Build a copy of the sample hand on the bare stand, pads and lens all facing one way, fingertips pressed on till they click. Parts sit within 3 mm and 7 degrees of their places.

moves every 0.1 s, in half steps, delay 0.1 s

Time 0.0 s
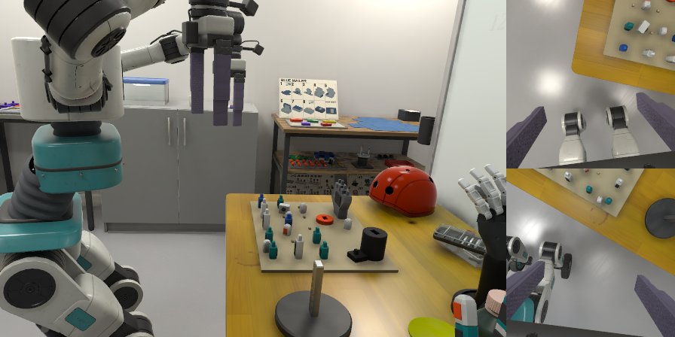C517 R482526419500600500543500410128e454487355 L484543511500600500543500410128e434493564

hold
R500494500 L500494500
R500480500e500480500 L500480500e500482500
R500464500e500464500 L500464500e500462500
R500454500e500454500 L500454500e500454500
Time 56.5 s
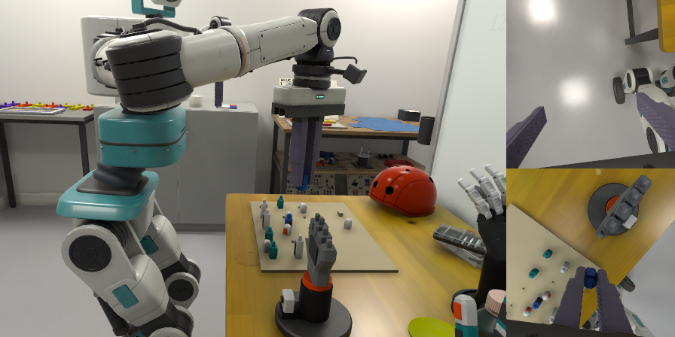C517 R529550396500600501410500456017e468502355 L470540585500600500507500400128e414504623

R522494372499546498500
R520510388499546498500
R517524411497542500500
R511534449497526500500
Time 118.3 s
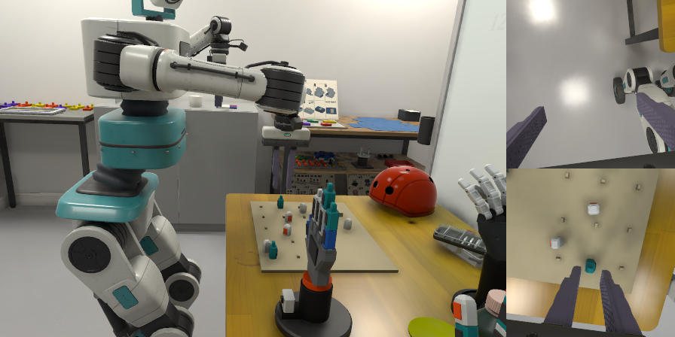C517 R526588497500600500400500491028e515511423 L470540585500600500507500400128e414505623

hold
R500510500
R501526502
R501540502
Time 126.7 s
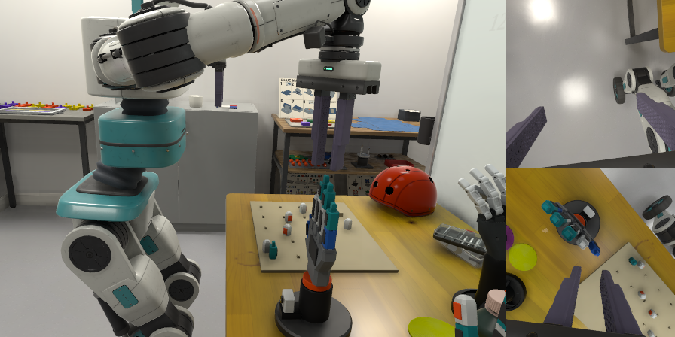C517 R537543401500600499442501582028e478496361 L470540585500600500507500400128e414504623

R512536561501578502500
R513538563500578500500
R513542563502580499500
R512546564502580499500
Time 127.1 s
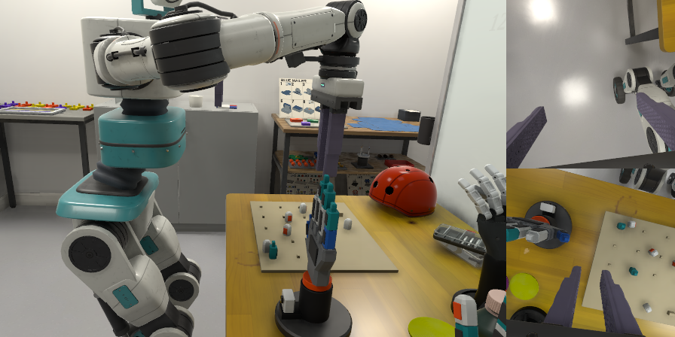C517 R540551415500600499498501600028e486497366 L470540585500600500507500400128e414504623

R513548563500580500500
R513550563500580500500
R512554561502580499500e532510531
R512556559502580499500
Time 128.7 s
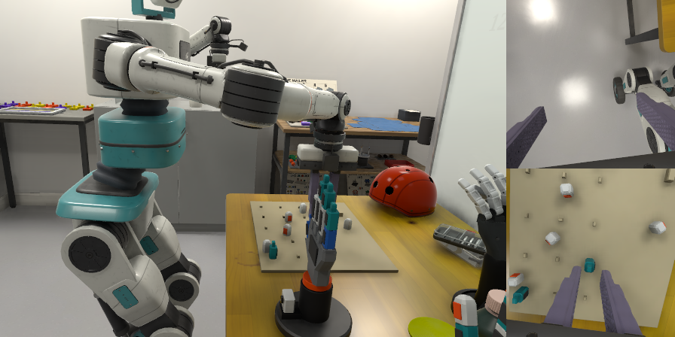C517 R546589446500600500600500507028e502512385 L470540585500600500507500400128e414504623

R500544500500498500500
R500546500
R500540500
R498530501
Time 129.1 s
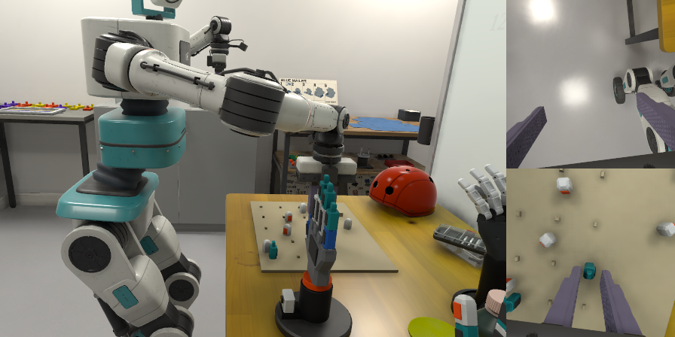C517 R546597446500600500600500507028e502516386 L470540585500600500507500400128e414504623

R500520500
R500512500499500498472
hold
R500502500500500500500
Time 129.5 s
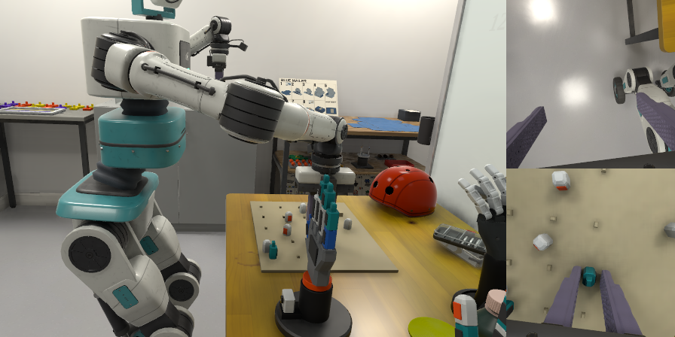C517 R546601446501600500600499508028e502517386 L470540585500600500507500400128e414504623

hold
hold
hold
R502496499
R502478499
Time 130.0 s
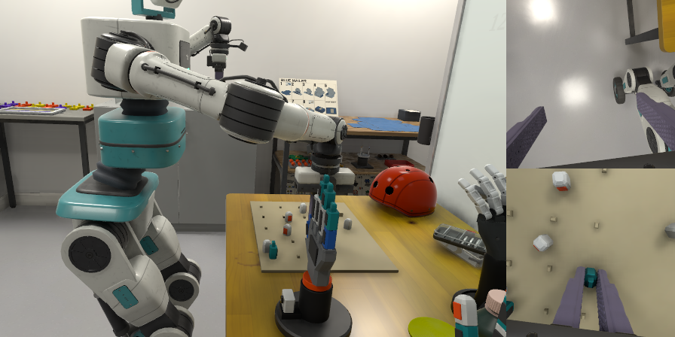C517 R546600446500600500600500508017e502517386 L470540585500600500507500400128e414504623

R499456498500496500500
R497432490500476500500
R495416481500454500500e492452476
R492414471500438500500
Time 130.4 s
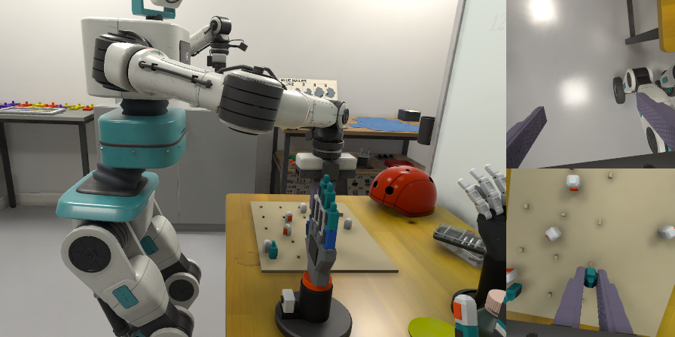C517 R545587444501600500597499525017e501510383 L470540585500600500507500400128e414504623

R491420462498430501500
R490428455498426501500
R488434451498424501500
R488438451501424502500
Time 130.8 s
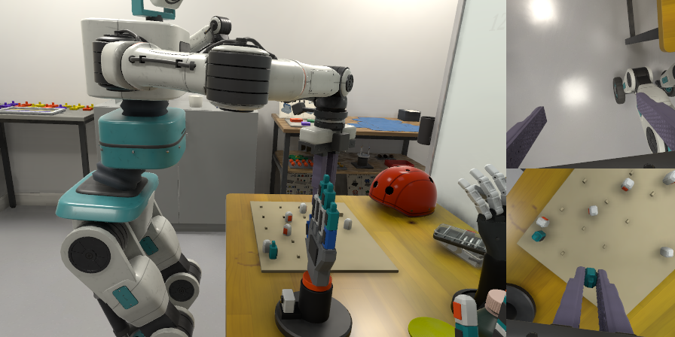C517 R543569433501600500564499577017e496503375 L470540585500600500507500400128e414505623

R488440449500426500500
R488444446498426501500
R488448446498424501500
R488450446500424500500
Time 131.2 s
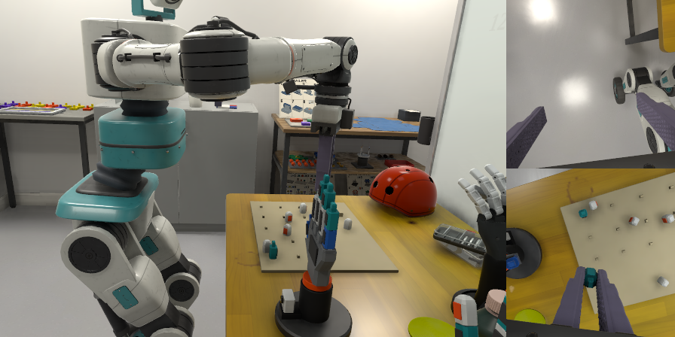C517 R540557421500600500513500599017e489499368 L470540585500600500507500400128e414505623

R487452447500424500500e469480476
R488454446498426501500
R488458446498426501500
R488462446500424500500
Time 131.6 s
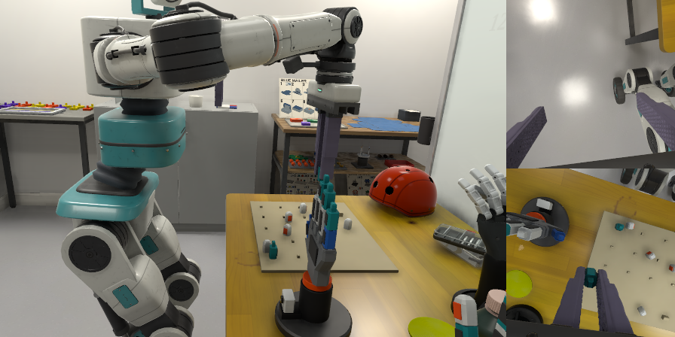C517 R538548411500600500465500594017e481496363 L470540585500600500507500400128e414504623

R488462446500424500500
R487464447498426501500
R488468449498426501500
R488474451500426500500
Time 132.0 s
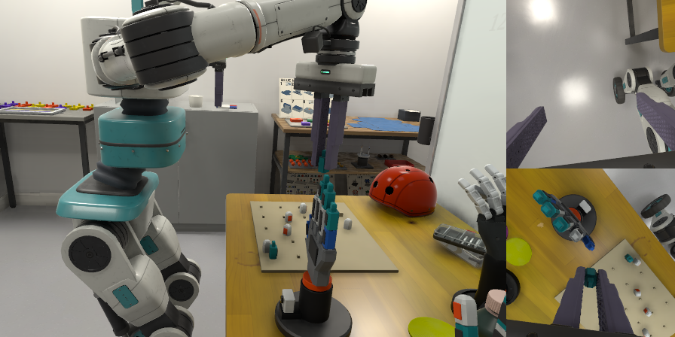C517 R535541399500600500420500560017e475496359 L470540585500600500507500400128e414504623

R489478453500426500500
R490484457499426498500
R493494465499430498500
R495512474498444501500
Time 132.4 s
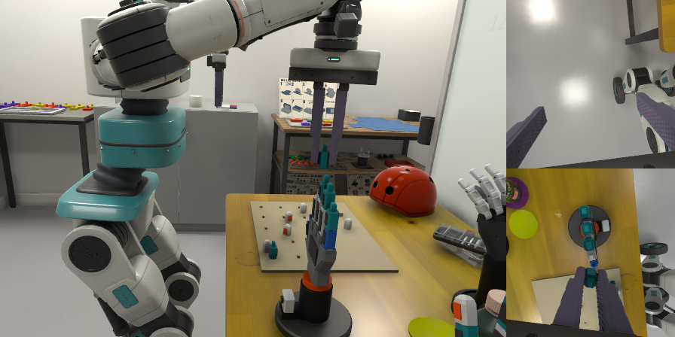C517 R533537390501600500400501510017e470496356 L470540585500600500507500400128e414504623

R498526484498464501500
R499534493498482501500
R499532498
R500520500
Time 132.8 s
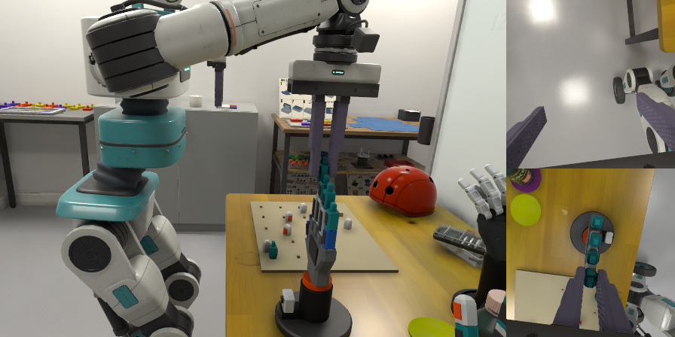C517 R532544388500600500400500492017e468498355 L470540585500600500507500400128e414504623

R500506500
hold
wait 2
R500504500502500499500
R501506502
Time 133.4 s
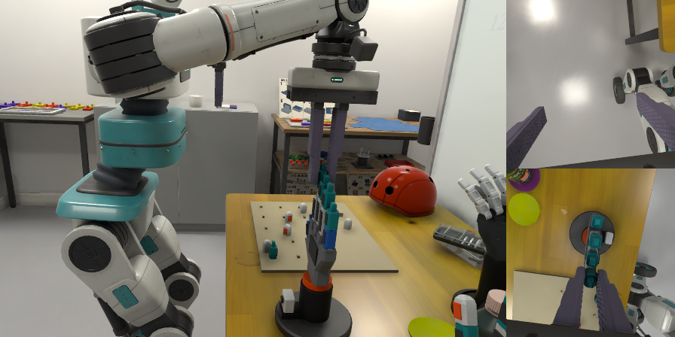C517 R532544388500600500400500492017e468499355 L470540585500600500507500400128e414504623

R498508501
R498510501
R500510500
R502510499
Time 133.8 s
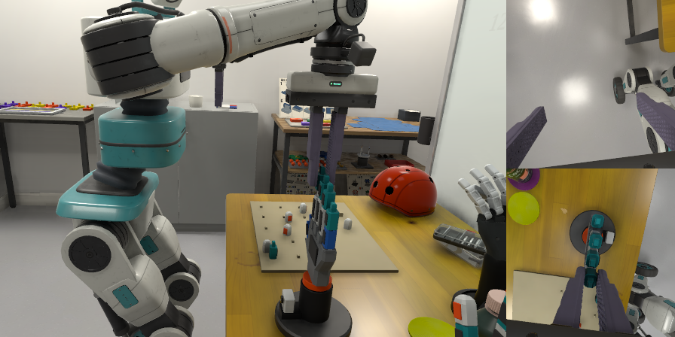C517 R532547388500600500400500492017e467499355 L470540585500600500507500400128e414504623

R500510500
R500510500
R500510500
R500510500
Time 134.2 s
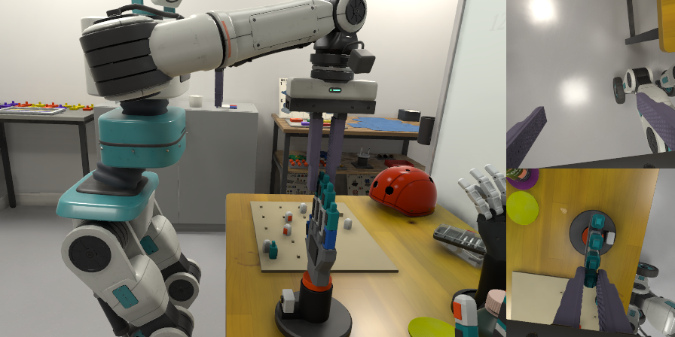C517 R532549388500600500400500492017e467500355 L470540585500600500507500400128e414504623

R500508500
hold
hold
R502502499
hold
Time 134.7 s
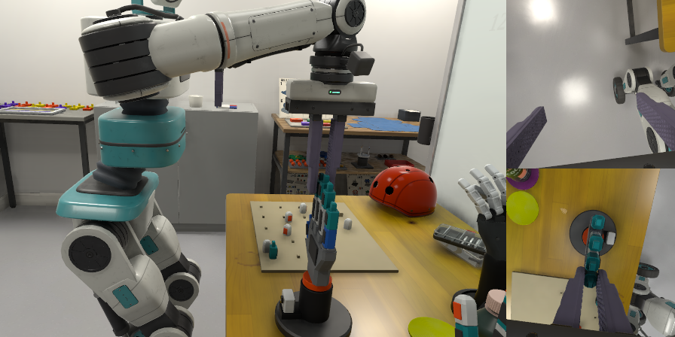C517 R532549388501600500400501492017e467500355 L470540585500600500507500400128e414504623

R500502500
hold
R500500500
hold
hold
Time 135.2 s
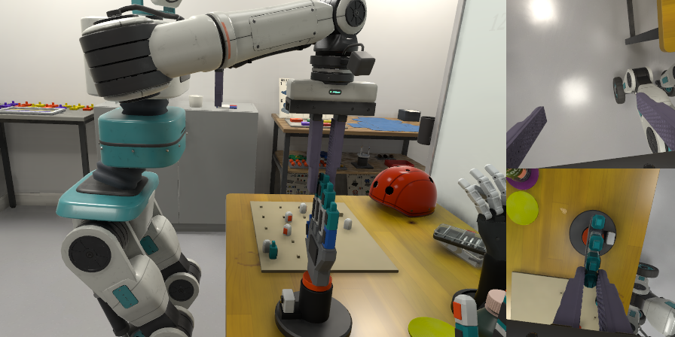C517 R532549388500600500400500492017e467500355 L470540585500600500507500400128e414504623

hold
hold
R500500500500500500515
R500500500500500500511
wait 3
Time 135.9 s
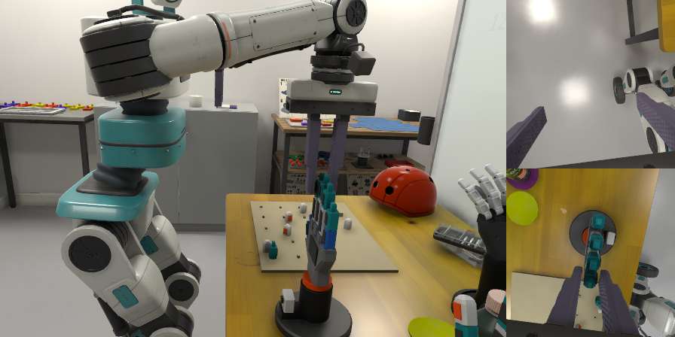C517 R532549388500600500400500492028e467500355 L470540585500600500507500400128e414504623

hold
R500490500
R500472500
R498452507
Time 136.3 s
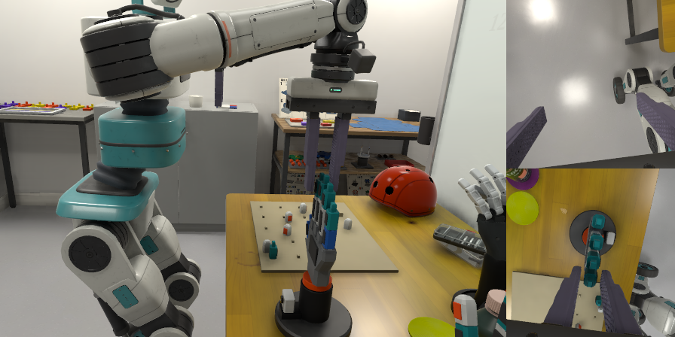C517 R532545388500600500400500492028e468499355 L470540585500600500507500400128e414504623

R493440518
R485456537
R476492564
R469532584
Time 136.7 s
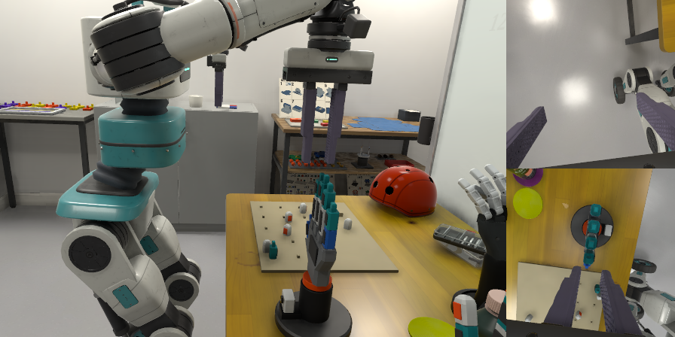C517 R529538396501600500400501492028e471497357 L470540585500600500507500400128e414504623

R467564591
R467588589
R468602580
R473610569e521522511
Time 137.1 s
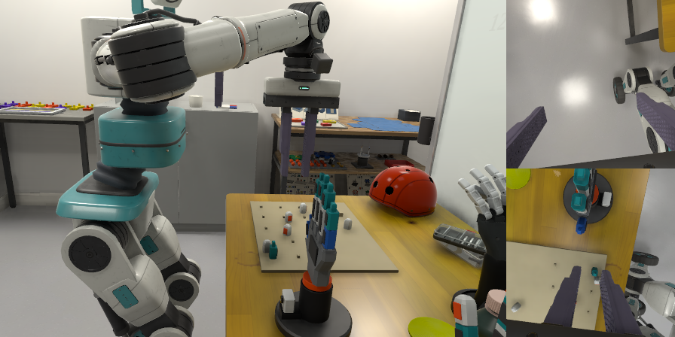C517 R521558417500600499400500492028e475501358 L470540585500600500507500400128e414504623

R478616560
R483612546
R489602529
R495582516
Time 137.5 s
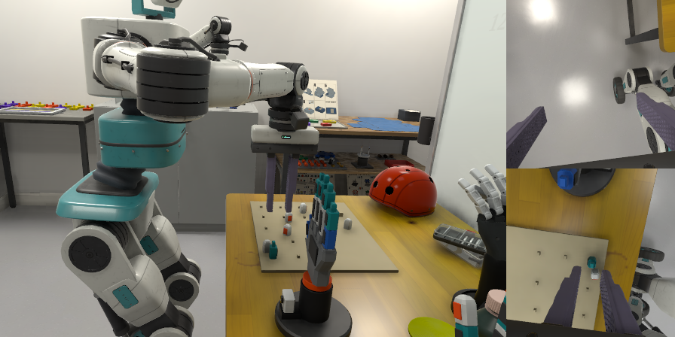C517 R518579425500600500400500492028e479508361 L470540585500600500507500400128e414504623

R498558507
R500534503
R500514500
hold
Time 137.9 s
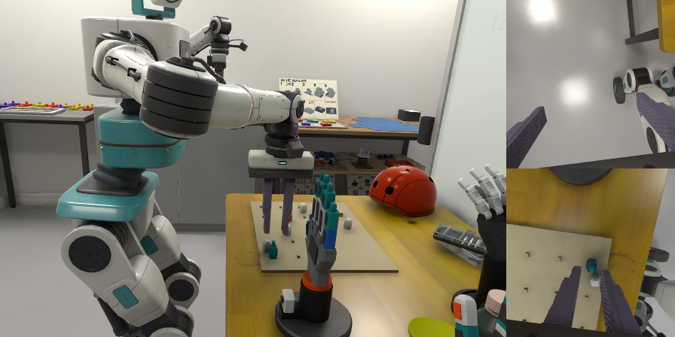C517 R518588426500600500400500492028e480511362 L470540585500600500507500400128e414504623

hold
hold
R499516498
R499532498
R499542498
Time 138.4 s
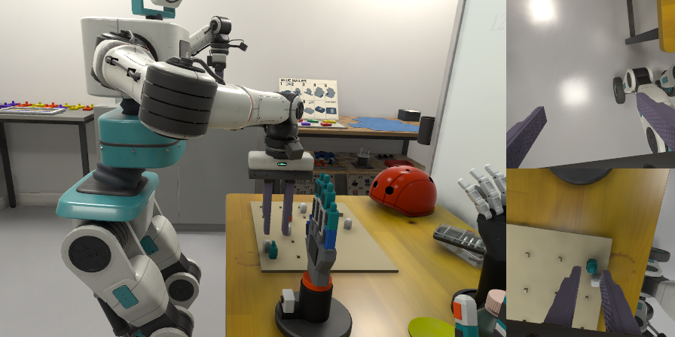C517 R518590426500600500400500492028e479512362 L470540585500600500507500400128e414504623

R500546500
R500540500
R500530500
R500520500
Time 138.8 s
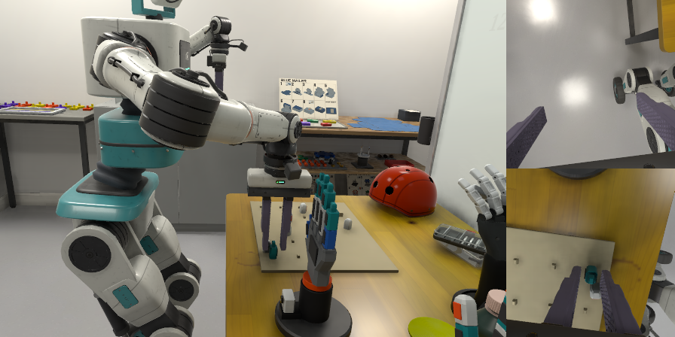C517 R518599426500600500400500492028e480515363 L470540585500600500507500400128e414504623

R500512500500500500472
R500506500
hold
hold
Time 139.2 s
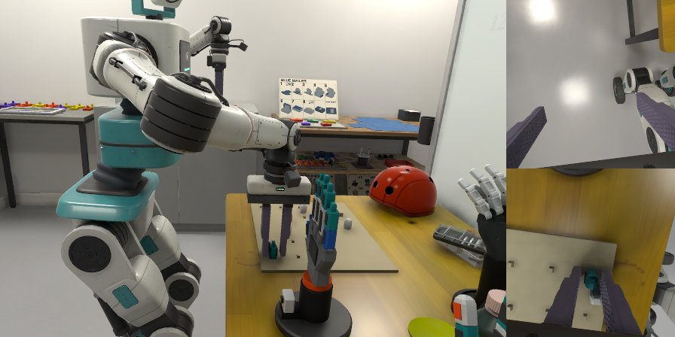C517 R518601426500600500400500492028e480516363 L470540585500600500507500400128e414504623

hold
hold
R500496500
R500476500e502484499
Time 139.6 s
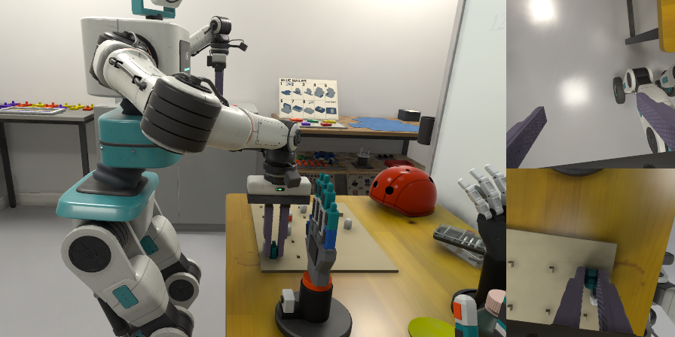C517 R518601426500600500400500492017e480516363 L470540585500600500507500400128e414504623

R500454500500502500500
R502440496497522500500
R504434492493544501500
R507436487490562497500
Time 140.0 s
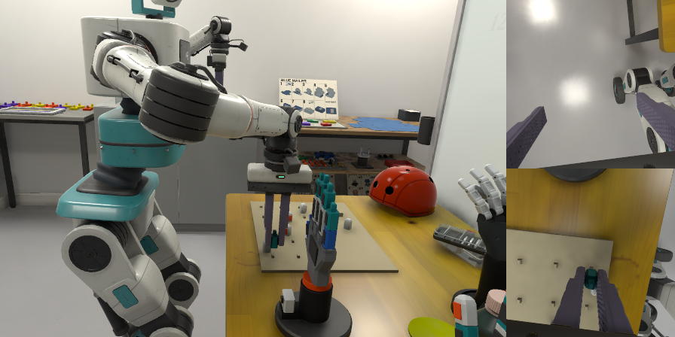C517 R518589425500600498400501509017e480511362 L470540585500600500507500400128e414504623

R509444485489572496500
R511452481489576496500
R511456481491576495500
R512460480491576492500
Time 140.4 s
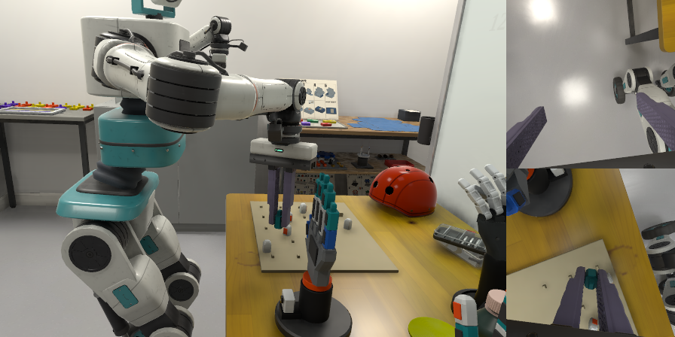C517 R520579422501600491416506554017e482509363 L470540585500600500507500400128e414504623

R512462480490576490500e511486507
R514464479489576489500e511482507 Le502502503
R513466477489576486500
R513468477489576486500
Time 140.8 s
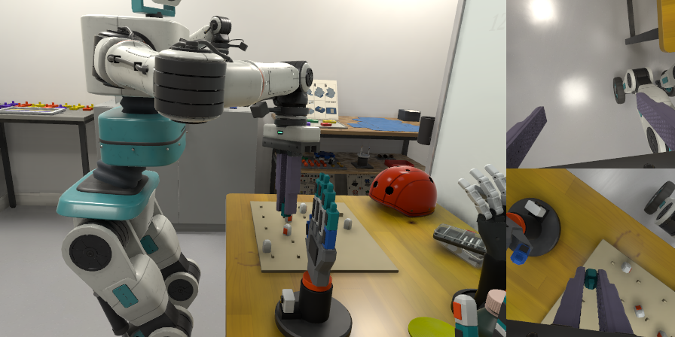C517 R523570417502598482467518593017e484506364 L470540585500600500507500400128e414504623

R513468477491574485500
R513472477491574482500
R513474477490574480500
R513476477491574479500e508478504
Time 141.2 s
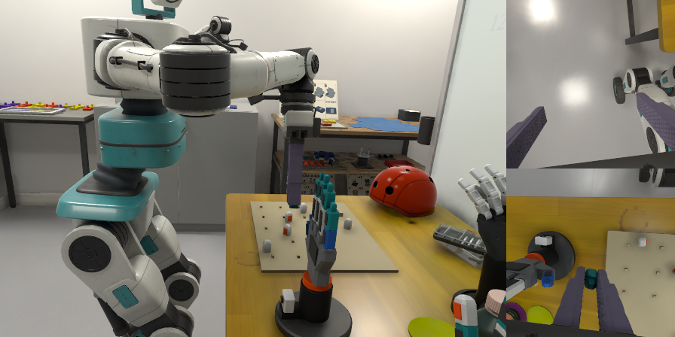C517 R526564412502597475517524596017e485504365 L470540585500600500507500400128e414504623

R513478477491574479500e504462505
R512480476492574476500e502464503
R511482479490572475500e502468503
R513486477492570473500e504476505
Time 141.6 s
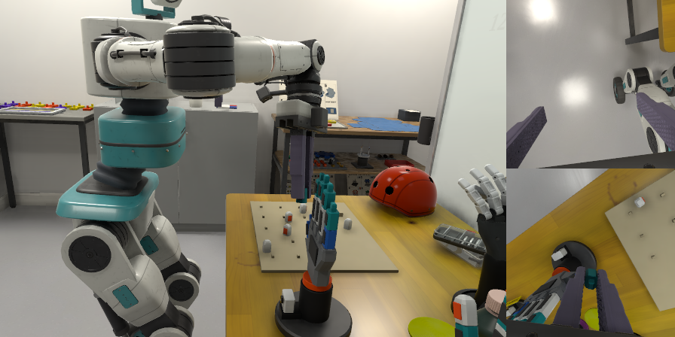C517 R528559407503595467568522570017e486497366 L470540585500600500507500400128e414504623

R511490479492570473500e504478505
R510496477492572471500e501480504
R508502478492566471500
R505510481494544479500
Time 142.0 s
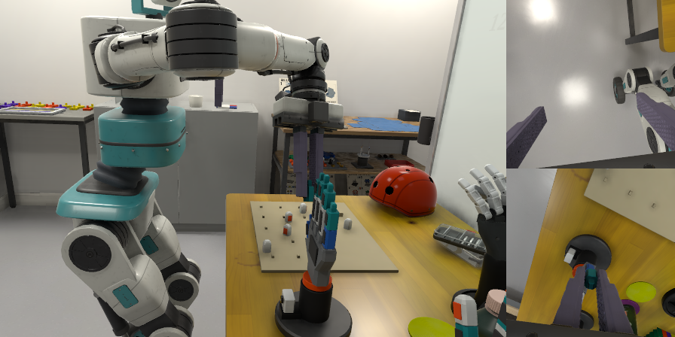C517 R531558402504592460597506523017e486493367 L470540585500600500507500400128e414505623

R502518483497522490500
R501516489
R500506497500502500500
hold
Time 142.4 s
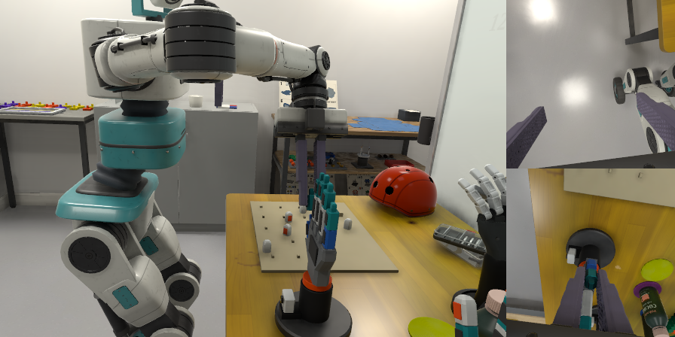C517 R531561399504591458600500508017e486495366 L470540585500600500507500400128e414505623

hold
R500500500
R502504499
R503506498
R502508496
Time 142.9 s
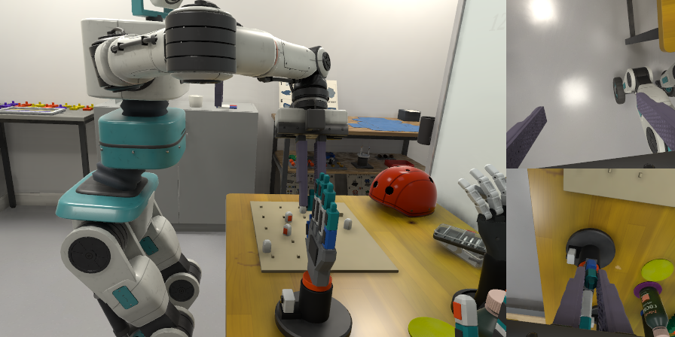C517 R532561399503591458600500508017e486495366 L470540585500600500507500400128e414505623

R499508496
R499510496
R499510496
R501510494
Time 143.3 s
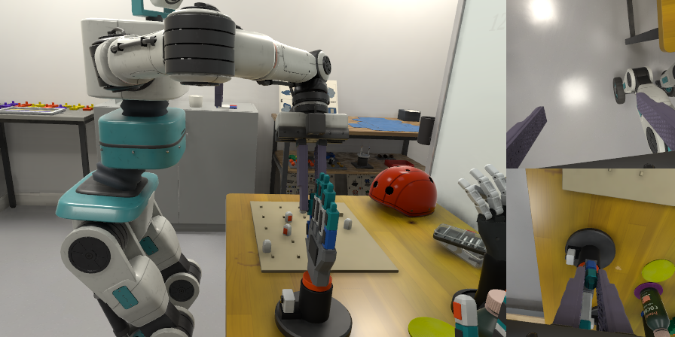C517 R532563398503591458600500508017e486496366 L470540585500600500507500400128e414505623

R502508496
R500508497
R500508497
R500506497
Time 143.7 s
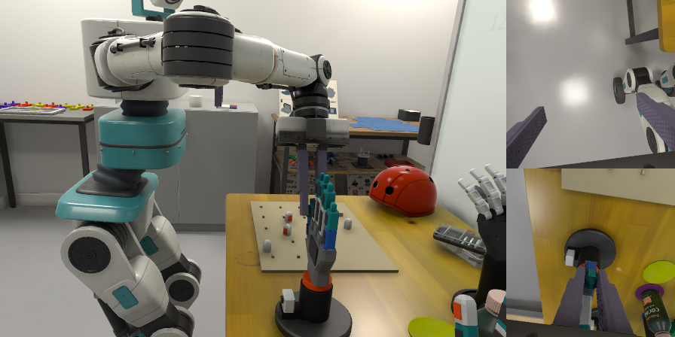C517 R532565398504591458600500508017e485496366 L470540585500600500507500400128e414505623

hold
hold
R502500499
hold
hold
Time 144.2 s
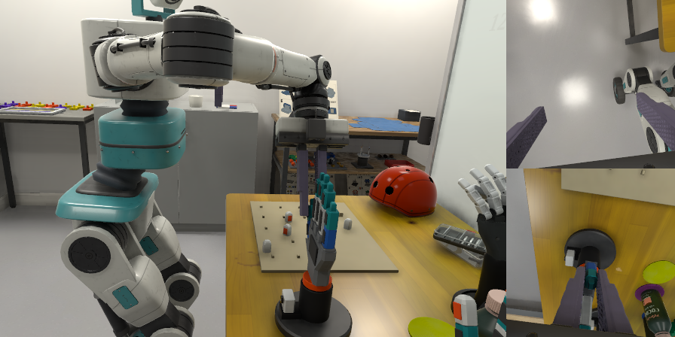C517 R532565398503591458600500508017e485496366 L470540585500600500507500400128e414505623

R500502500
R500500500
hold
hold
hold
R500500500500500500514
R500500500500500500511
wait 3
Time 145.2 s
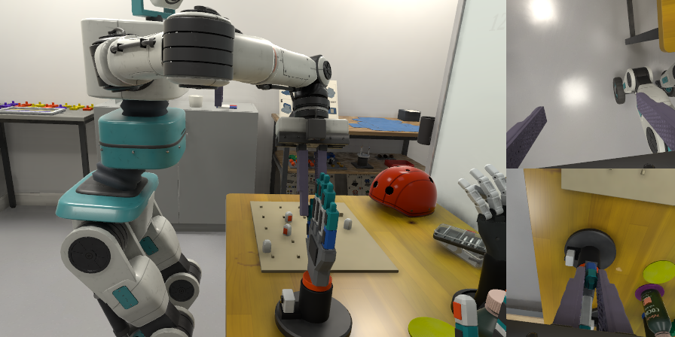C517 R532564398503591458600500508029e485496366 L470540585500600500507500400128e414505623

hold
R501496502
R499482508
R499466518
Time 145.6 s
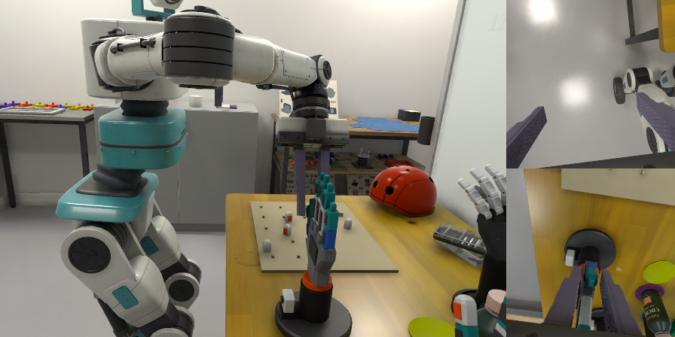C517 R532564398503591458600500508028e486496366 L470540585500600500507500400128e414505623

R503456533502496503500e515472516
R512456549506490505500e524462527
R532472577512478509500e540472542
R549494599517470512500e554488557
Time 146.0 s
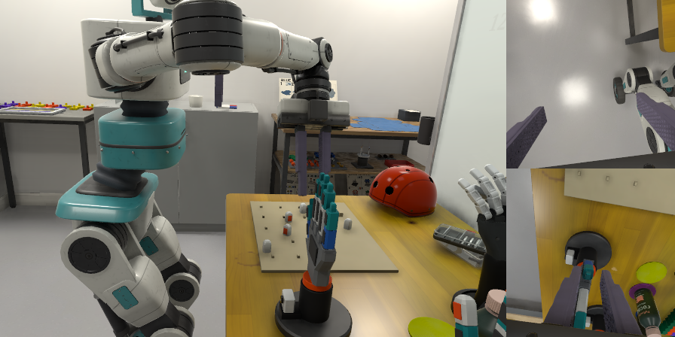C517 R535554410504593463599503517028e491490372 L470540585500600500507500400128e414505623

R559516609518468514500e559502566
R563528611520468512500e558506574
R564536609520468510500e552516574
R565542607519470508500
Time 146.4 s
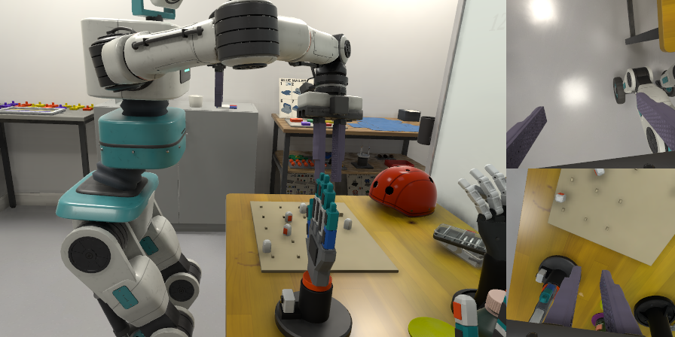C517 R548559433501597476591509540028e504491388 L470540585500600500507500400128e414505623

R562550603519470505500
R563558601518468504500
R561566595520468503500
R556572588520470502500
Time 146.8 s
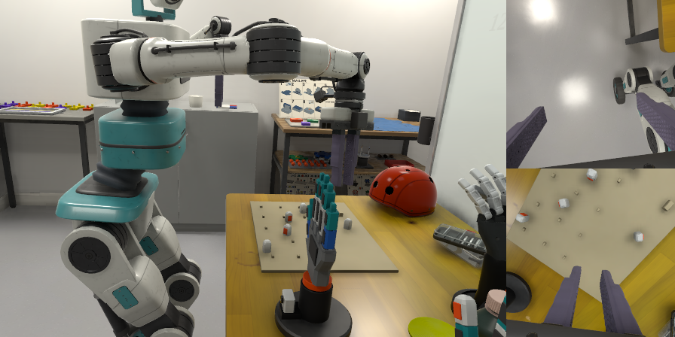C517 R560569453500599488581507559028e512499406 L470540585500600500507500400128e414505623

R545572571517472499500
R535568551513476497500
R521554527509486498500
R509538511504494499500
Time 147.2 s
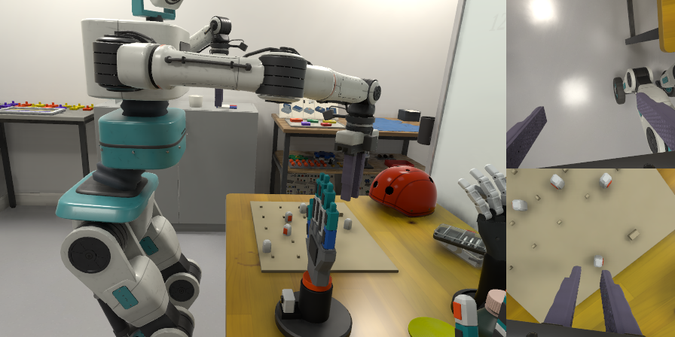C517 R569584467499600498568502573028e515508417 L470540585500600500507500400128e414505623

R504520502
hold
R502500499
hold
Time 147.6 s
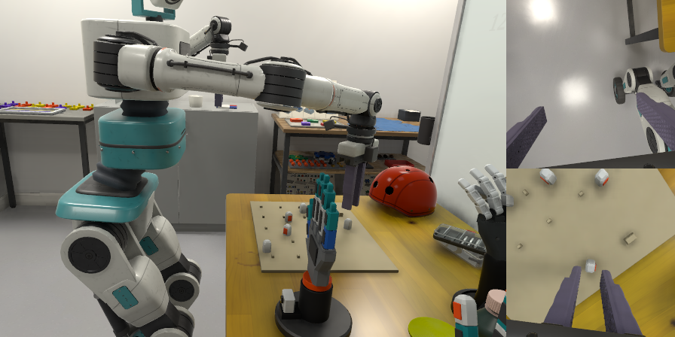C517 R569588467500600500567500574028e515509417 L470540585500600500507500400128e414505623

R502504499
R503518500
R503536500
R500548500
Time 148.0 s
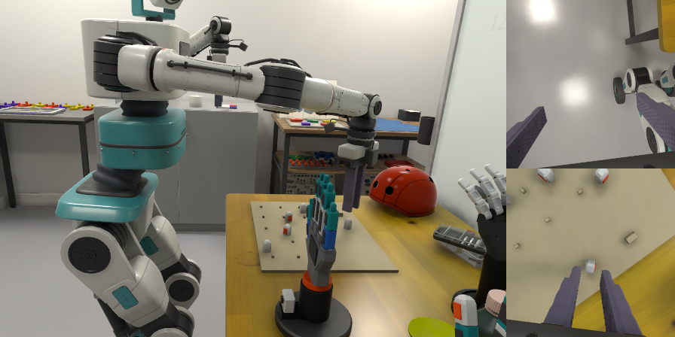C517 R570592468500600500567500574028e515511418 L470540585500600500507500400128e414505623

R500550500
R500542500
R500532500
R500520500
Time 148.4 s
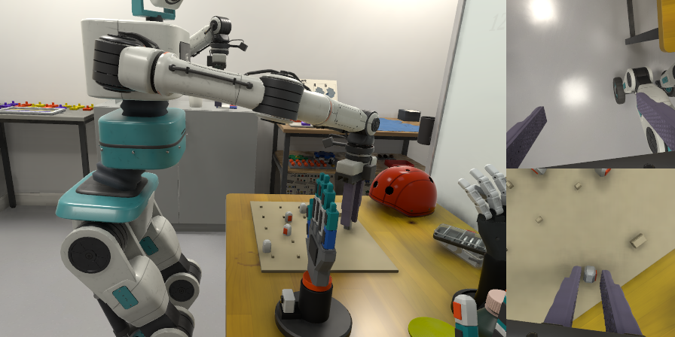C517 R570601468500600500567500574028e514516420 L470540585500600500507500400128e414505623

R500512500500500500472
hold
R500502500
hold
